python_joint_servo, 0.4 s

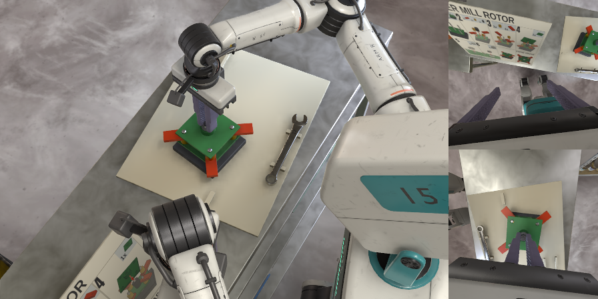R joints 102 58 -88 100 -81 101 162, 457 -304 117, 0 0 -100, 88 -48 0, 15. L joints 153 25 -113 89 145 -101 57, 353 118 346, 0 0 -100, 0 -100 0, 128. Torso joints 312. Base. Camera 235 343 1221, 14 -47 -87, -97 -23 -3
right.servo_j([1.784, 1.004, -1.535, 1.744, -1.419, 1.759, 2.825])
right.gripper.move(0.015)
left.servo_j([2.677, 0.441, -1.970, 1.550, 2.534, -1.765, 0.997])
left.gripper.move(0.128)
torso.move(0.312)
base.move(0.000, 0.000, 0.000)

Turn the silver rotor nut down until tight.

right.servo_j([1.783, 1.004, -1.535, 1.743, -1.420, 1.759, 2.869])
right.gripper.move(0.025)
